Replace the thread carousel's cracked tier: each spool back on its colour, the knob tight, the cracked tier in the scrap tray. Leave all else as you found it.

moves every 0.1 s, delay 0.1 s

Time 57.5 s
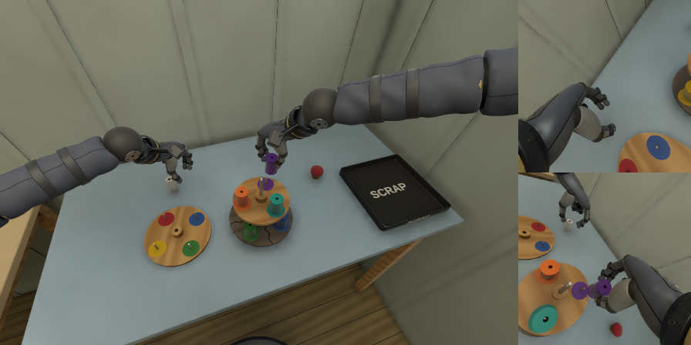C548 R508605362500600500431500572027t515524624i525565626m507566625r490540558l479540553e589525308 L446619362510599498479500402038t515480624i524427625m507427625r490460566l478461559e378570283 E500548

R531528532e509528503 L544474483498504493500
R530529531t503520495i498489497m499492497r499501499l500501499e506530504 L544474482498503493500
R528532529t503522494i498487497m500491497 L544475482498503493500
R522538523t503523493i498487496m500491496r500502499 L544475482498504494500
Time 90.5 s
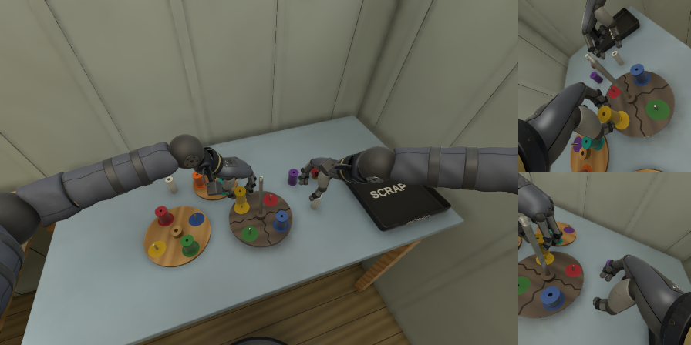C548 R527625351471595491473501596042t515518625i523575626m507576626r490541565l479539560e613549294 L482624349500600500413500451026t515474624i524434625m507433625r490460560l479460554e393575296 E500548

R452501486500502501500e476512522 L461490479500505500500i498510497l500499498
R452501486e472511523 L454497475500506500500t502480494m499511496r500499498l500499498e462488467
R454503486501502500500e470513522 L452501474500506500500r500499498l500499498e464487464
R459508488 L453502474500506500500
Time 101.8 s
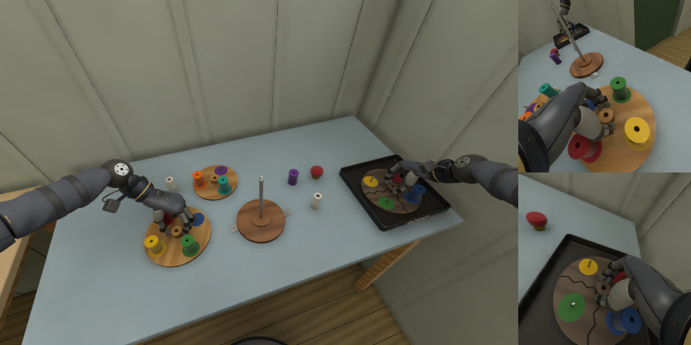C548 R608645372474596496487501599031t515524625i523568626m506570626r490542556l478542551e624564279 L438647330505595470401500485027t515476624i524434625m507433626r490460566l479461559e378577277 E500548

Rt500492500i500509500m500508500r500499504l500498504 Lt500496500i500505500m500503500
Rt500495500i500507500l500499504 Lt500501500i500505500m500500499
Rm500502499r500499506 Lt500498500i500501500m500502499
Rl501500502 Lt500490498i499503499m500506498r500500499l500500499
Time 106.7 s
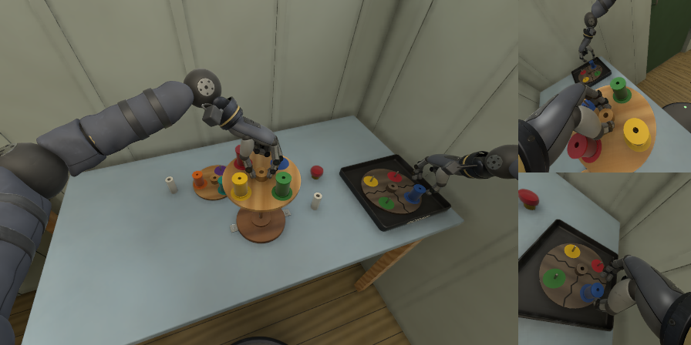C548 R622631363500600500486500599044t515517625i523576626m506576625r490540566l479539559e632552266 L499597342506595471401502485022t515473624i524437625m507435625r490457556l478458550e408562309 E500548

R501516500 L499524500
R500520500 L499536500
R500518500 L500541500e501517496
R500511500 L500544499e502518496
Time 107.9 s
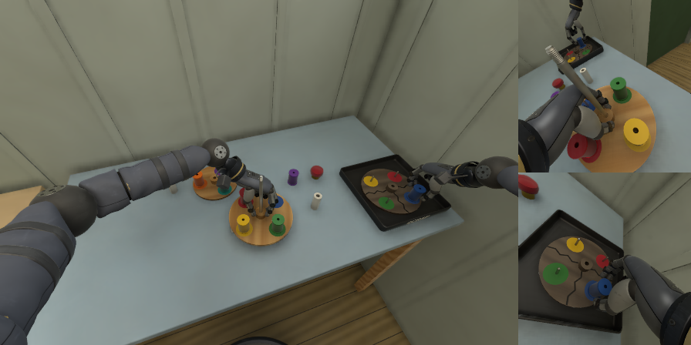C548 R622640363500600500486500599044t515517625i523576626m506576625r490540566l479539559e630555269 L499641342506595471401502485022t515473624i524437625m507435625r490457556l478458550e413583304 E500548

hold
hold
Rt500505500i500495500m500496500 L500500500t502484496i499507498m499510496
Rt500506500m500495500 Lt500494499i500502499m500503499
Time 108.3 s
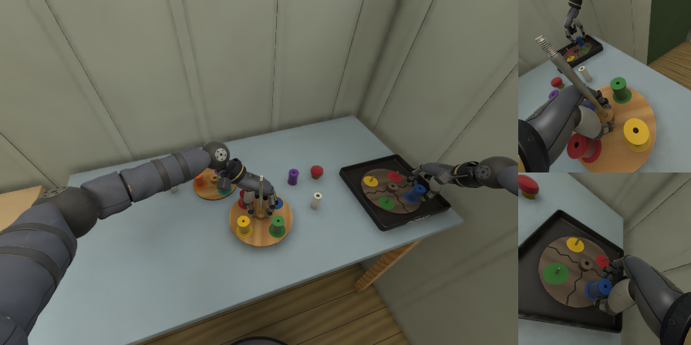C548 R622640363500600500486500599040t515520625i523573626m506574625r490540566l479539559e630555269 L499641342506595471401502485023t515474624i524437625m506435625r490457556l478458550e413583304 E500548

Rt500506500i500495500m500495500 Lt500501500i500499500m500499500
Rt500506500i500494500m500495500 Lt500502500i500498500m500498500
Rt500505500i500494500m500495500 Lt500503500i500497500m500497500
Rt500506500i500494500m500495500 Lt500504500i500496500m500496500
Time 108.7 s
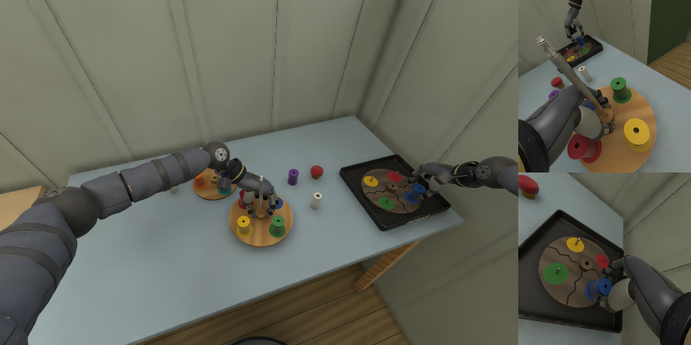C548 R622639363500600500486500599029t515524625i524568626m506568625r490540566l479539559e630555269 L499641342506595471401502485029t515477625i524434625m506432626r490457556l478458550e413583304 E500548

Rt500501499i500500499m500495500 Lt500507500i500491500m500493500r500500503l500502504
Rt501508498i500496499m500498499r500500499 Lt500504500r500501504l500501503
Rt502516496i499492498m500496498r500500497l500500498 Lr500502507l501502505
Rt502522494i499489498m500493497 Lr500501504l501501502
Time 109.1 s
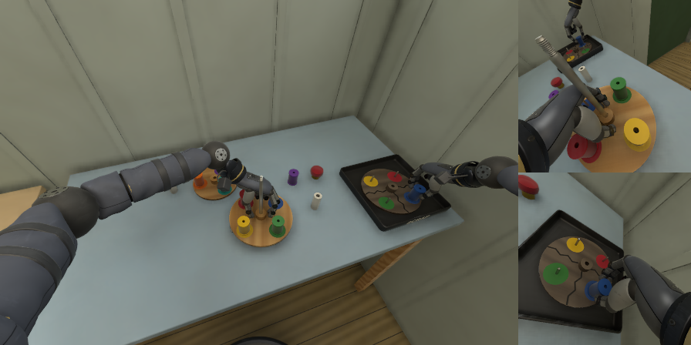C548 R622640363500600500486500599027t515526625i524567626m506567625r490540565l479539558e630555269 L499641342506595471401502485041t515481625i524426625m506426626r490459562l478460555e413583304 E500548

R500499500t501517496i499491498m500494498r500500497l501500497 L500498500r500499503l500500502
R500492500i498490497m499493497r500500497 L500489500r500500502l500500502
R499483500t502517495r500500497l501501498 L499476501500499500500r500500502
R498472500r500500497l500500498 L497465507500496500500
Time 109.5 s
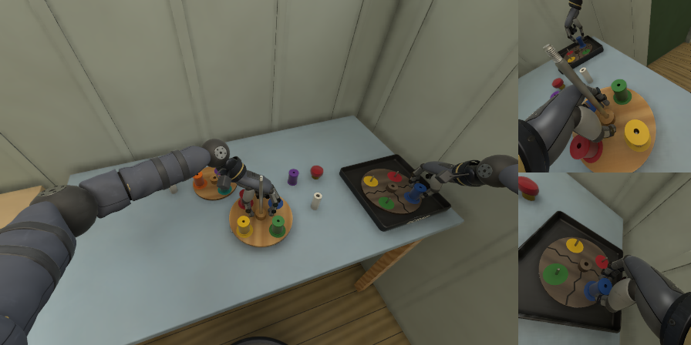C548 R622636363500600500487500599026t515526625i524567626m506567625r490540562l479539556e631554268 L499637342506595471401502484041t515481625i524426625m506426626r490459564l478460557e412581304 E500548

R494466499t502518495m500493498r500500497l500500498 L493462515500492500500r500500502l500500502
R478471498i499489497l500500498 L489473524500487500500r500501501
R461482497t502519495r500501497l500501498e501490498 L486487531499483500500r500501501l501500501e494488502
R450491497500500500500m500492497l500501498 L485496535499482500500l501500501
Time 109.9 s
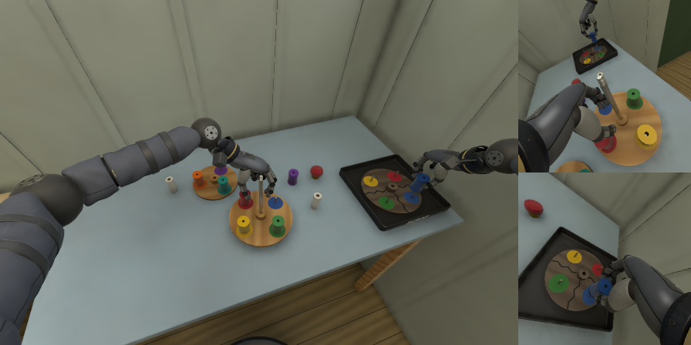C548 R611625362500600500487500599026t515526624i524567626m506567625r490540558l479540553e632550265 L494625354512595472407501464041t515481625i524426625m506426626r490460566l479460559e408575306 E500548

R446495497t502521494i498488497m500491497 L485498536500481500500
R446497496t503522493r500501499l500501499 L484500533500481500500
R446497496 L482499531500481501500
R445497496i498487496r500501499l500501499e493497519 L478499526500482501500
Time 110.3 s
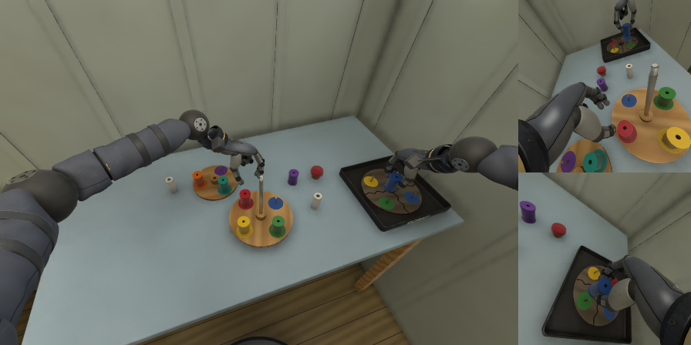C548 R588623360500600500487500599026t515527624i524567626m506567625r490541557l478541551e630549269 L487625367519595476420500440041t515481625i524426625m506426626r490460566l479460560e407573306 E500548

R445497496r499501499 L473499522500482500500
R445497496 L468499517500481500500
R445497496 L465498514500481500500e477492489
R446497496m500490496r500502500 L464498512500481500500e477491489
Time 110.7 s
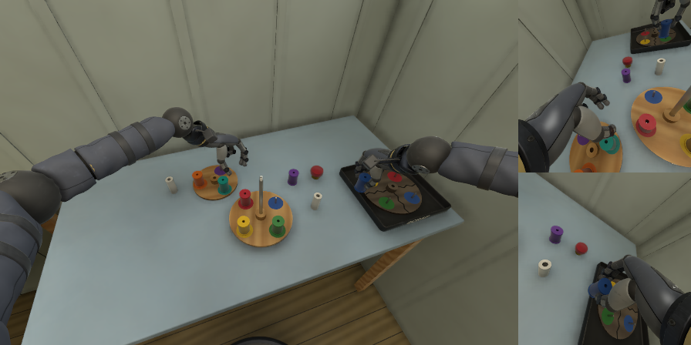C548 R567622358500600500487500599025t515527624i525567626m506567625r490542556l478542551e625549279 L475624374524595481437500422041t515481625i524426625m506426626r490460566l479460560e400571302 E500548

R446497496 L465500511500482500500e479493488
R446497496 L467506510500483500500
R446497496e472501533 L469512510500484500500
R446497496e470502532 L479520507500489500500
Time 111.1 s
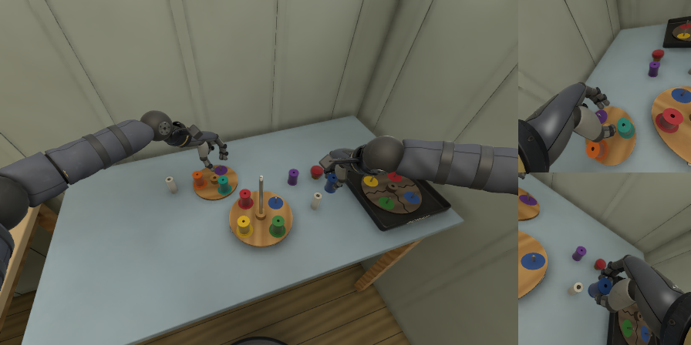C548 R544621356500600500487500599025t515527624i525567626m506567625r490543556l478542551e615550293 L461626379529595487459500409041t515481625i524426625m506426626r490460566l479460560e393570297 E500548

R446496496e468501531 L490523503500495501500
R446497496e463502531 L498516501
R448499496e460504529
R453507496e463507524
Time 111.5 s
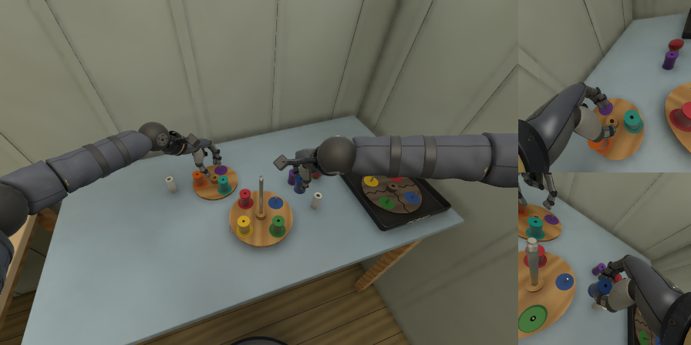C548 R521620354500600500487500599025t515527624i525567626m506567625r490543556l478542551e600551305 L458633380528595488463500407041t515481625i524426625m506426626r490460566l479460560e393572297 E500548

R462515497
R478517498
R492513500
R500507500
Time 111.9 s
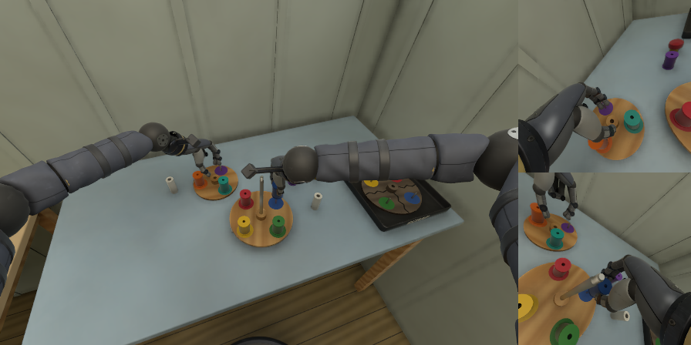C548 R511626354500600500487500599025t515527624i525567626m506567625r490543556l478542551e590556310 L459633380528595488463500407041t515481625i524426625m506426626r490460566l479460560e393572297 E500548

hold
hold
hold
hold
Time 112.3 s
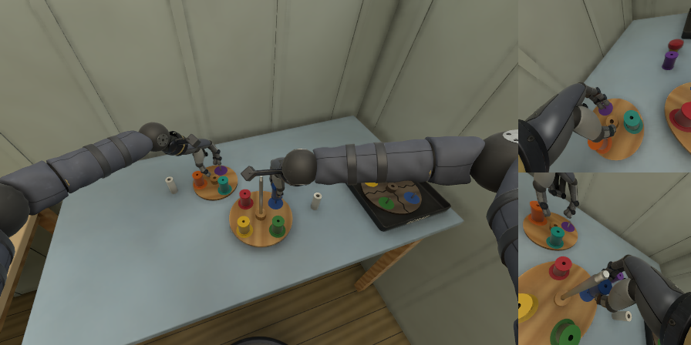C548 R510627354500600500487500599025t515527624i525567626m506567625r490543556l478542551e590556311 L458633380528595489463500407041t515481625i524426625m506426626r490460566l479460560e393572297 E500548

R500502499501500501500
R500503499 L500500499
R500504499501500501500
R500504500
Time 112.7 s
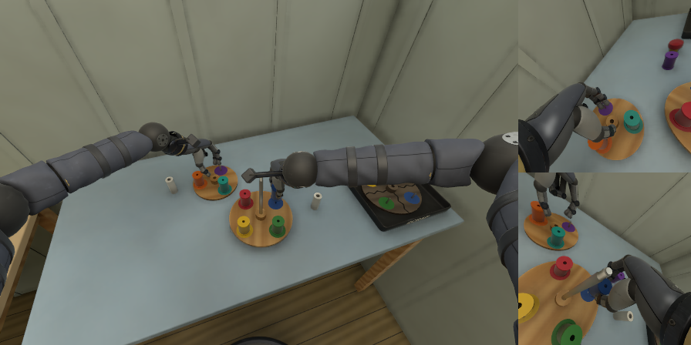C548 R510628353498600501487498599025t515527624i525567626m506567625r490543556l478542551e590557310 L458633380528595489463500407041t515481625i524426625m506426626r490460566l479460560e393572297 E500548

R501506500 L500500500
R501506500
R500505500
R500505500
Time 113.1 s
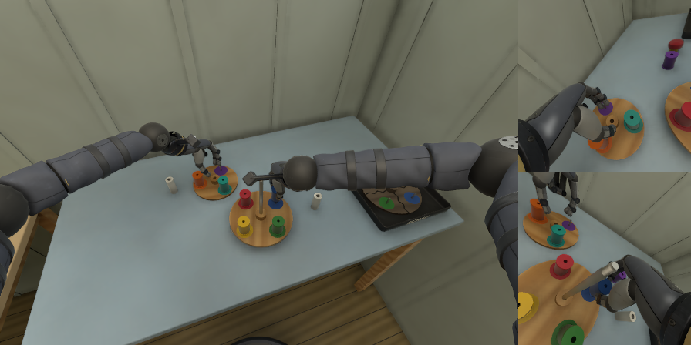C548 R510630353498600501487498599025t515527624i525567626m506567625r490543556l478542551e590559310 L458633380528595489463500407041t515481625i524426625m506426626r490460566l479460560e393572297 E500548

R500505500
R500506499
R500506499
R500505500
